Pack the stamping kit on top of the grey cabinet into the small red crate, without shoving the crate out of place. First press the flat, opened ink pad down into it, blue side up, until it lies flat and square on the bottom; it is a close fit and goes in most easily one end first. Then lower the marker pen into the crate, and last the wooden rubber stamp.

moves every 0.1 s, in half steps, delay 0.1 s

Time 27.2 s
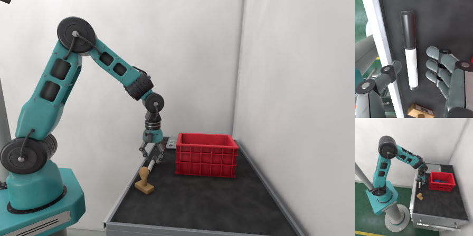C512 R479576422499600503600501491035t500475622i519524623m500524623r481524623

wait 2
R500502500
R500506500
R500510500
R500512500
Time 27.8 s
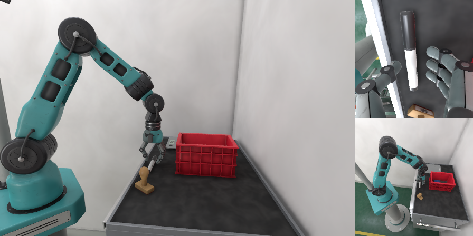C512 R479577422499600503600501491035t500475622i519524623m500524623r481524623

R502512500
R502512500
R500510500
R500510500
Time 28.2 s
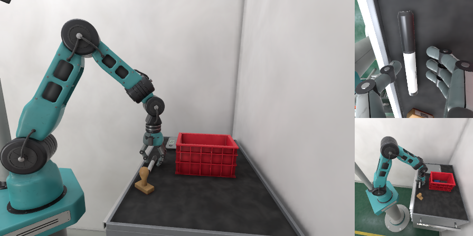C512 R479580422499600503600502491035t500475622i519524623m500524623r481524623

R500510500
R500512500
R500512500
R500500500
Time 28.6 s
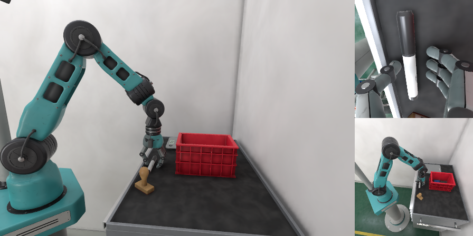C512 R479582422499600503600501491034t500475622i519524623m500524623r481523622

Rr500501501
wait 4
Rt500501500
Rt500504500i500496500m500496500r500496500
Rt500505500i500495500m500495500r500495500
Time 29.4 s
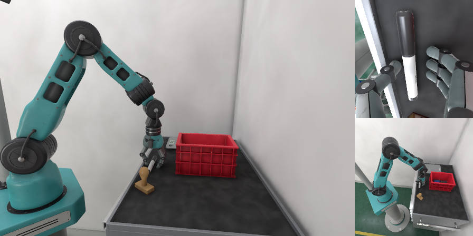C512 R479581422499600503600501491031t500476622i519522623m500522623r481523623

Rt500505500
Rt500505500i500495500m500495500r500495500
Rt500505500i500495500m500495500r500495500
Rt500505500i500495500m500495500r500495500
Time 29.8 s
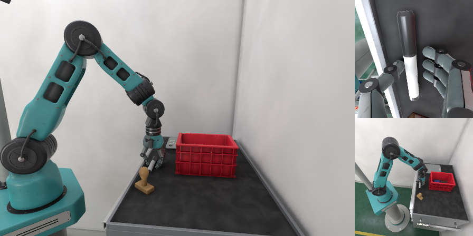C512 R479582422499600503600501491022t500481622i519517623m500517623r481518623

Rt500505500i500495500m500495500r500495500
Rt500505500i500495500m500495500r500495500
Rt500505500i500495500m500495500r500495500
Rt500500499i500498500m500500499r500499500
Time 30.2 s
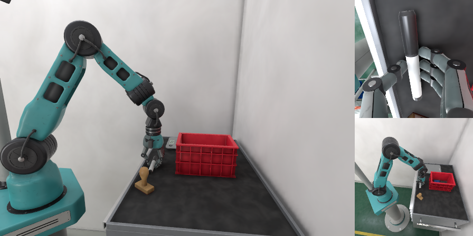C512 R479581422499600503600501491014t500484623i519513624m500513624r481514624

Rt500506497i500498499m500498499r500498499
Rt500512495i500496498m500495498r500495498
Rt500515494i500494498m500493498r500493498
Ri500493497r500493497
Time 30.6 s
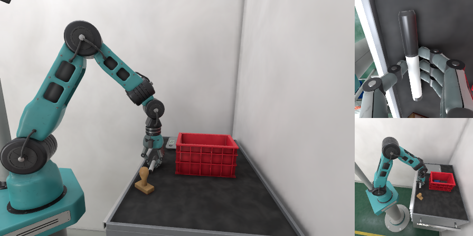C512 R479582422499600503600501491012t500486621i519513623m500513623r481514623

R498486500502500496500
R498464500505502486500m500493497
R502444500507506478500
R508434500511512476500
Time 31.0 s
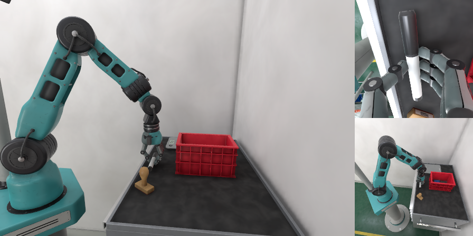C512 R479575422508599506599492489012t500486622i519512623m500513623r481513623

R514434501513520479500
R518442501513526483500
R522448501513530487500
R522452501513532489500
